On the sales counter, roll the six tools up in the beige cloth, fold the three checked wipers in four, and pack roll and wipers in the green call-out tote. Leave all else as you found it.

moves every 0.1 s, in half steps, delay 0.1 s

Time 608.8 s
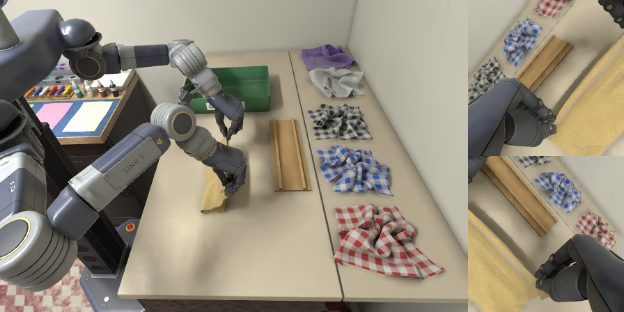C544 R487638368489599497597511521000t515541625i522552626m505549625r487547622l472549609e419594301 L486640416489599504405488530000t515460625i522450626m502452625r487453622l472451609e446610495

hold
hold
hold
hold
hold
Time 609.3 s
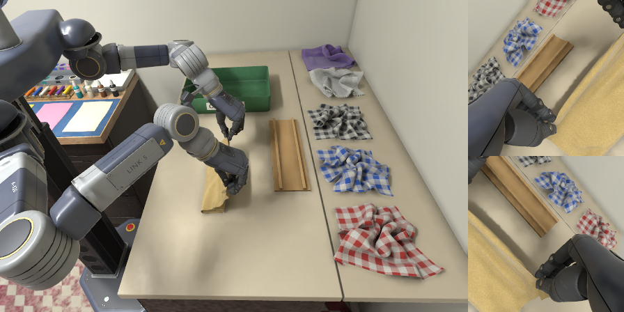C544 R488638368489599497597512522000t515541625i522552626m505549625r487547622l472549609e419595302 L487641416489599504405488530000t515460625i522450626m502452625r487453622l472451609e446611495

hold
R500502500 L500500502
R502504500 L500502502
R504506500e504494504 L502506502500500502500
R506510500500502502500e508498506 L506508502e500498500
R510514500 L508510502500500502500
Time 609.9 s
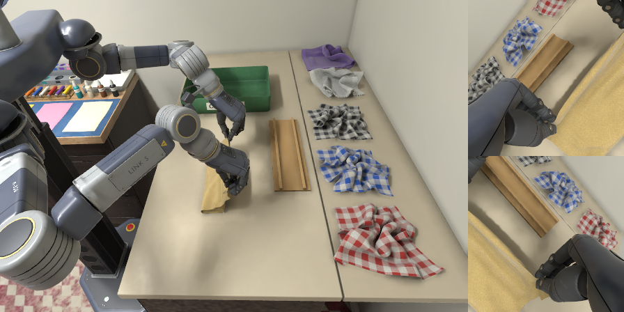C544 R489639368489599497597512522000t515541625i522552626m505549625r487547622l472549609e420594302 L487642416488599504405488530000t515460625i522450626m502452625r487453622l472451609e446611494

R512516500498500502500 L508512502
R510516500 L508516502502500502500
R510516500500500502500 L510516502502500502500
R510518498500500502500 L508514500500500502500
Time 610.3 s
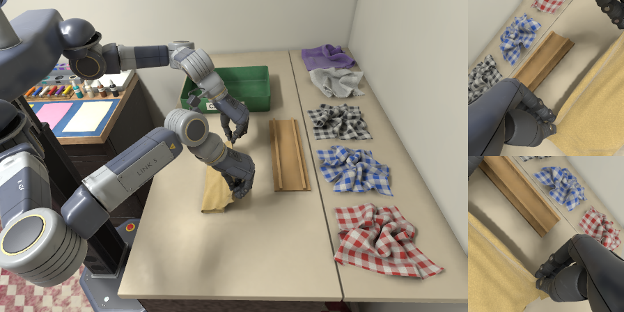C544 R492643368487599497597514521000t515541625i522552626m505549625r487547622l472549609e422596304 L490645417486599505405486529000t515460625i522450626m502452625r487453622l472451609e446612494

R510516498500500502500 L508514500500500502500
R508514500 L506514502
R504516500 L504514502
R502516500498500502500 L504514502500502502500
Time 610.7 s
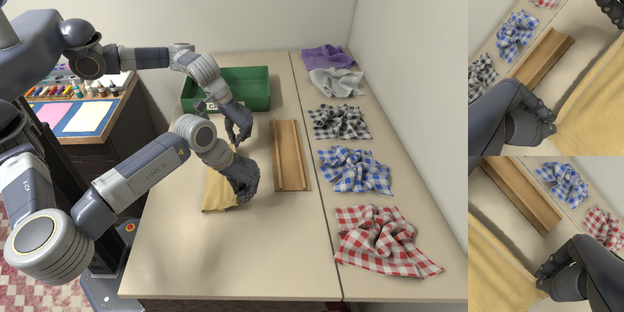C544 R494646368485599497597515521000t515541625i522552626m505549625r487547622l472549609e423598305 L492648416485599505406484529000t515460625i522450626m502452625r487453622l472451609e446613493

R502516500 L502514502
R502516500 L502514500
R502516500 L502514502
R502516500e502506502 L502514502502500500500
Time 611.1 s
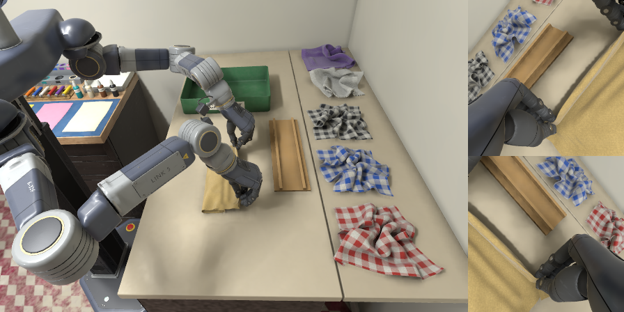C544 R495650368484599496596516521000t515541625i522552626m505549625r487547622l472549609e424600306 L493651416484599504406483530000t515460625i522450626m502452625r487453622l472451609e446615493

R500516500e502504502 L502514502
R500514500e504506504 L500510500
R502510500500500502500e504508504 L500508502500500500500
R500506500e504504504 L500506502
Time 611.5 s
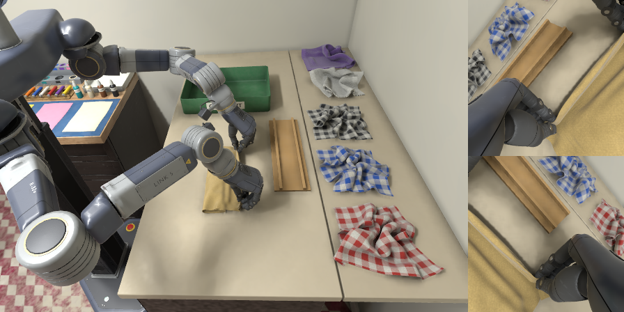C544 R495654368484599496596516521000t515541625i522552626m505549625r487547622l472549609e424601306 L494654416484598505406483530000t515460625i522450626m502452625r487453622l472451609e446616492

R498504500e502504502 L500504502
Re500502500
hold
hold
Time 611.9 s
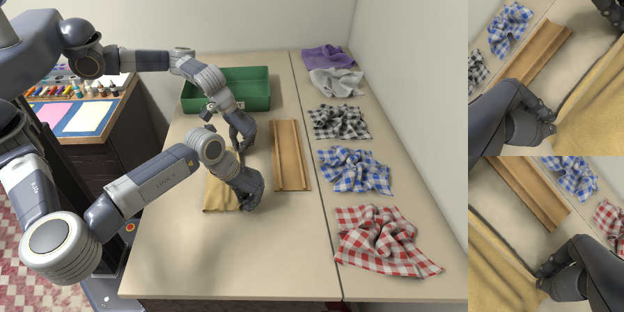C544 R496655368483598496596517521000t515541625i522552626m505549625r487547622l472549609e425602306 L494655416483598505406483530000t515460625i522450626m502452625r487453622l472451609e446616492

R500498500t505535481i497478490m500493496r500501500l500502500 Lt505463480i496521489m503508495r500499500l500499500
Rt502519491i498492496m499501498r500507500l498507501 L500498502t502480491i498509496m502500498r500495500l500495500
R502500502t500498498i499505499m499510500r500510500l499515501 L502498500t500501498i499492500m500490500r500488500l499489500
R502500502t500490500i500511500m499513501r500513500l501511500 L502498500t500509499i499491499m500488500l500487500
R502498502t500487501i500512500m500512502r500510500l501510500 L502498500t500511500i499488499m500487501r500492499
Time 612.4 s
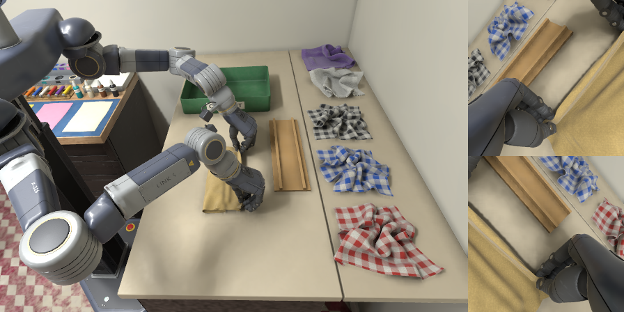C544 R496656368483598496596517521000t514542623i521555626m504554624r487554622l471558610e425602307 L495655416483598505406483530000t515459624i522445626m503446625r487446622l472444609e446616492

R502498502t500489501i500508499m500506501r500507500l501504499 L502498498t500511501i499491500m501492501r500494500l500493500
R502498502t500496500i500501499 L502498498t500504501i500497500m500498500l500497500
R502498504m500499500 L502498500i500501500
Rt500501500 L500498500t500499500
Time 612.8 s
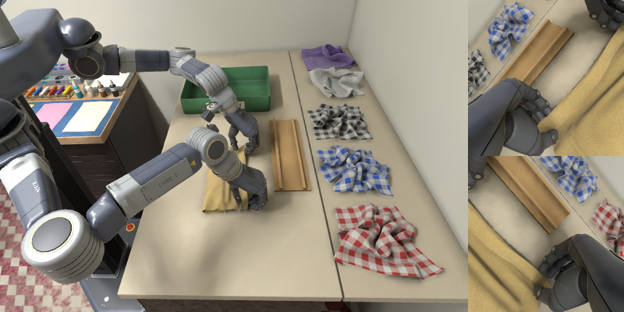C544 R497655368483598496596517521019t515530624i521564625m504563625r487563622l472564609e425602307 L495655416483598505406483530019t515470624i521436625m504436626r487439621l472436609e446616492

R498496502 L498496500
R498488500 L498490502
R498482500 L498484502
R500478500 L498478502
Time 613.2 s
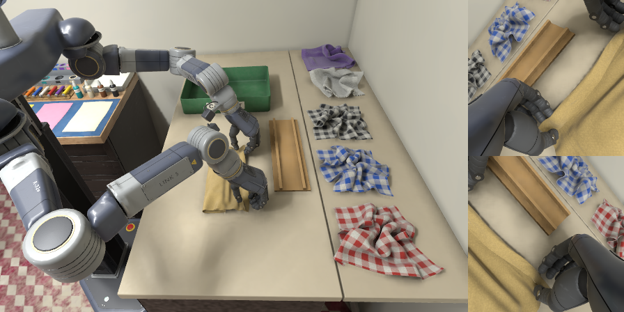C544 R498654368483598496596517521017t515531624i521563625m504562626r487563622l472564609e426602307 L496654416484598505406483530017t515469624i521438625m504437625r487438622l472435609e446616491

R500474500 L498476500
R498472500 L500474502
R498474500 L500474502e506480498
R498474500e504484500 L498474502
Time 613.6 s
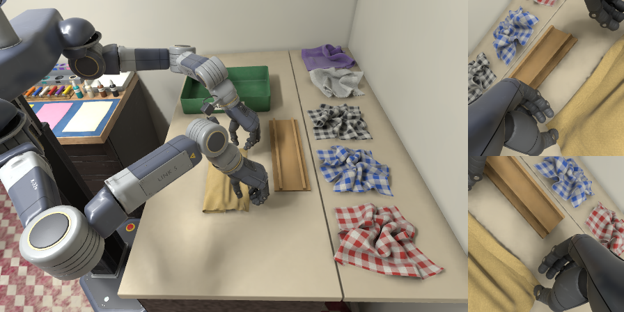C544 R498649368483599496596517521017t515531624i521563625m504562626r487563622l472564609e426599307 L496649416484598505406483530017t515469624i521438625m504438625r487438622l472435609e447612491

R498474500e502480502 L498474502e502494498
R498478500 L500478502e504490494
R500484500 L498486502
hold
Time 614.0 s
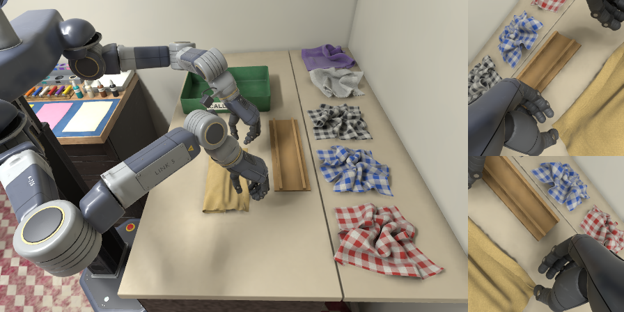C544 R498644367483598496596517521017t515531624i521563625m504562626r487563622l472564609e426596307 L496644416484599505406483530017t515469624i521438625m504438625r487438622l472435609e448610491

L498496500
hold
hold
R494496492500498498500 L494498498500498500500t500505500i500495500m500495500r500495500l500495500
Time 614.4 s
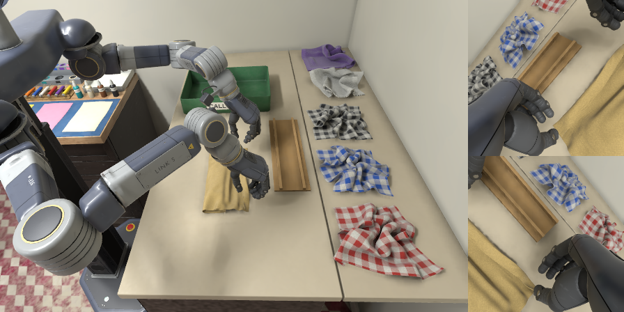C544 R498643367483598496596517521017t515531624i521563625m504562626r487563622l472564609e426596307 L496643416484598505406483530017t515469624i521438625m504438625r487438622l472435609e448609491

R491492482500496496500 L490498490500496498500t500513500i500487500m500487500r500490500l500488500
R487488465502494494500 L483498479498496496500t500521500i500479500m500481500r500483500l500481500
R484484451504492492500 L475498473498494496500t500525500i500475500m500478500r500478501l500479500
R480478437504488488500e446510460 L469498465498490494500t500521500i500479500m500480500r500481501l501483498
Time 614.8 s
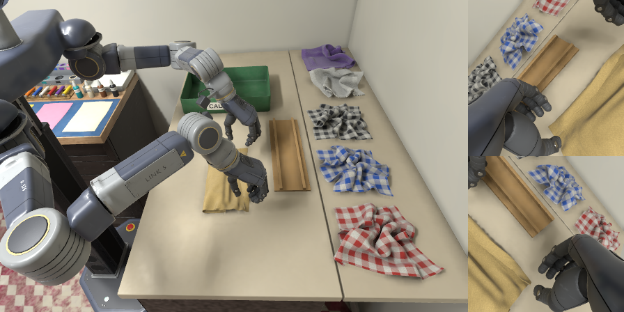C544 R497642361487599497596514524017t515531624i521563625m504562626r487563622l472564609e422597304 L494643413485599504405485527047t515484625i521422625m504423625r487425622l472420610e448609490

R477476427502486488500e440510460 L466498459498488494500m500486500r500484500
R477476427502488488500e437516464 L466496459498488492500r500491499l501494498
R479480433504488490500e445516472 L468498461498490492500
R484482445502490492500 L469502463498490494500l499497499
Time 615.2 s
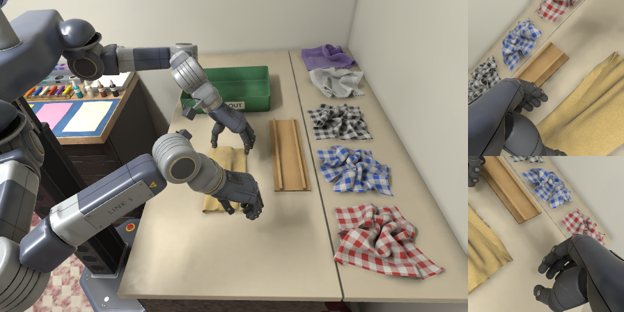C544 R492636344497600499594503535017t515531624i521563625m504562626r487563622l472564609e405600293 L486643402491600501402491518081t515501624i521405625m504406625r487405622l473405607e450609482

R488486459502494494500 L473506467500490494500
R493492476500496496500 L477508471500492494500e505496468
R494496488500498498500 L479512473498492496500e503500472
R496496496 L481516475498492496500e501506474
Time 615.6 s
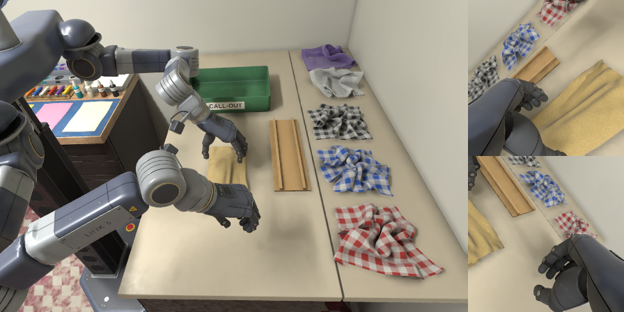C544 R491635337500600500592500538017t515531624i521563625m504562626r487563622l472564609e400602291 L482644396495600501401495512081t515501624i521405625m504405625r487405622l472404607e451609477

R498498498 L483518479498492494500
R498500496 L485516483500494496500
R498500496 L488516488500496498500
R498498498 L492516494
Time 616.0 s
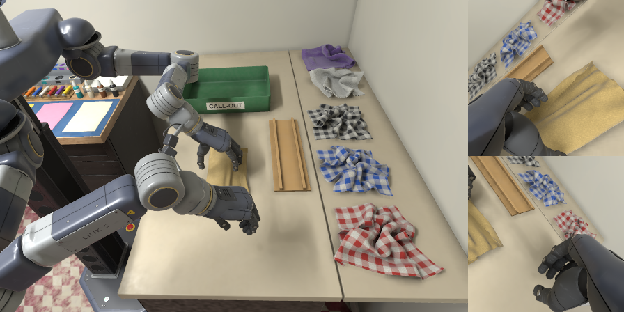C544 R491635336500600500592500538017t515531624i521563625m504562626r487563622l472564609e399602291 L479648391498600500400498507081t515501624i521405625m504405625r487405622l472404607e452611471

R498498498 L496518500
R496496498 L498518502
R496498496 L498516502
R498498496 L498516502
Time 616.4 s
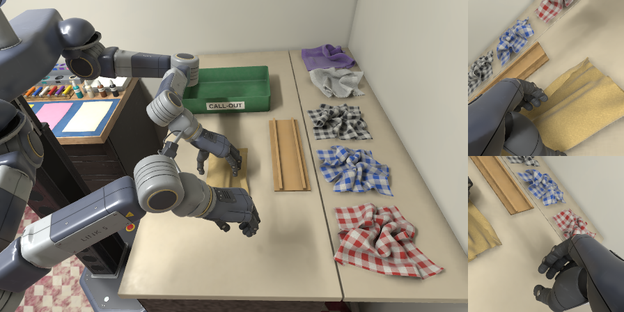C544 R491634335500600500592500538017t515531624i521563625m504562626r487563622l472564609e399602291 L478653390498600500400498506081t515501624i521405625m504405625r487405622l472404607e451613470

R498498498 L498516502
R498498498 L498514502
R498498498 L498512502
R498498498 L498508502
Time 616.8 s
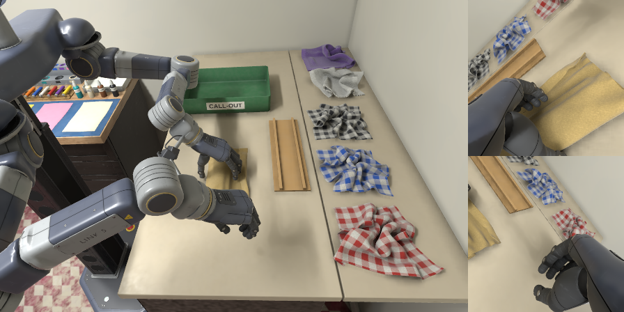C544 R491634334500600500592500538017t515531624i521563625m504562626r487563622l472564609e399602291 L478656390498600500400498506081t515501624i521405625m504405625r487405622l472404607e451615470

R496498498 L498504502
hold
R498498502
hold
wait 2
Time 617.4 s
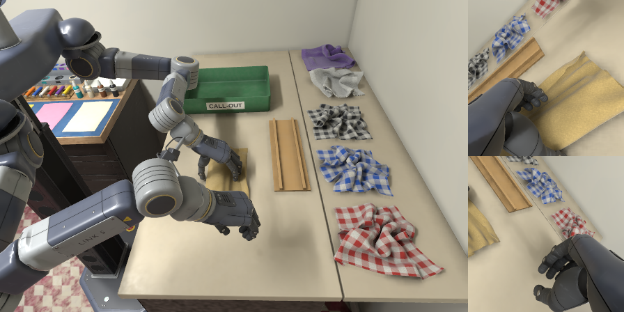C544 R491634333500600500592500538017t515531624i521563625m504562626r487563622l472564609e398603290 L478657390498600500400498506081t515501624i521405625m504405625r487405622l472404607e450616470

hold
hold
hold
R498498504
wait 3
L498500504500500498500
L498502504
L498504502500500498500
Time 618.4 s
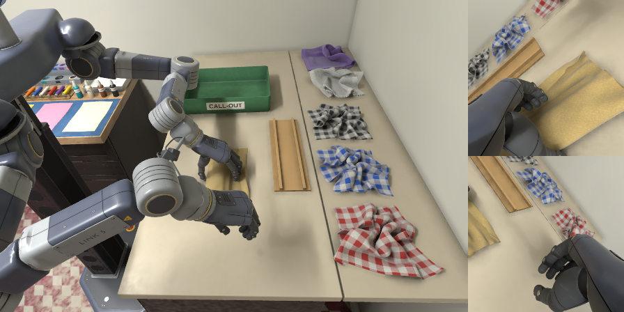C544 R491634333500600500592500538017t515531624i521563625m504562626r487563622l472564609e398603291 L478657390499600500400499506081t515501624i521405625m504405625r487405622l472404607e450616471

L498504502500500496500
L498504502
L498504502
hold
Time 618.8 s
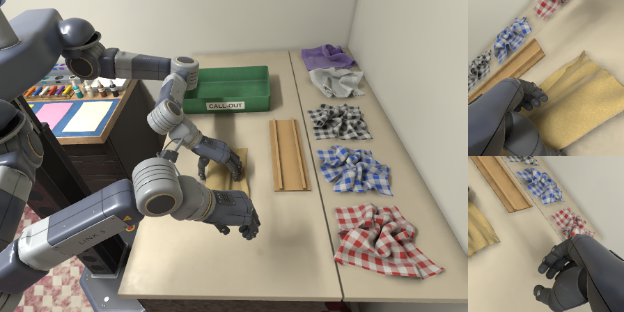C544 R490634333500600500592500538017t515531624i521563625m504562626r487563622l472564609e398603291 L479658390501600500400501506081t515501624i521405625m504406625r487405622l472404607e450616471

Lm501499500
Lm501498501
Lt500495500i500505500m500505501r500505500l500504502
hold
Li500505500m500505500r500505500
Lt500495500i500505500m500505500r500505500l501504501
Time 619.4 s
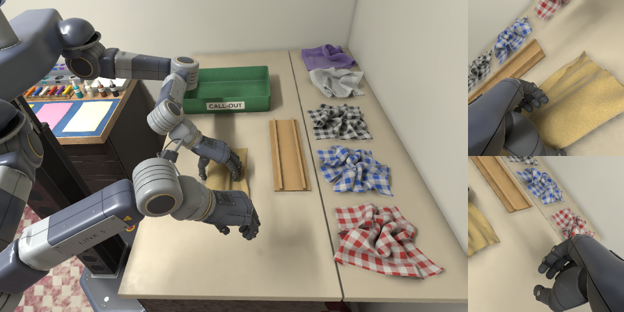C544 R491634333500600500592500538017t515531624i521563625m504562626r487563622l472564609e398603291 L479658390501600500400501506073t515497624i521410625m504408625r487410622l472408608e450616470

Li500505500m500505500r500505500l501507501
Lt500495500i500505500m500505500r500505500
Lt500495500i500505500m500505500r500505500l500505500
Lt500495500i500505500m500505500r500505500l500504500
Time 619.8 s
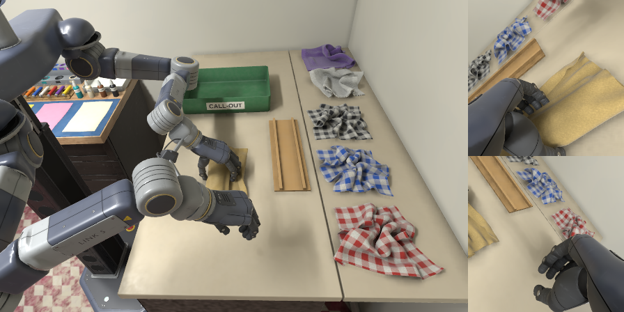C544 R490634333500600500592500538017t515531624i521563625m504562626r487563622l472564609e398603291 L479658390501600500400501506066t515495624i521415625m504413625r487415622l473415609e450616470

Lt500495500i500505500m500505500r500505500l500504500
Lt500495500i500505500m500505500r500505500l500505500
L498502502t500495500i500505500m500505500r500505500l500505500
Lt500495500i500505500m500505500r500505500l500504500
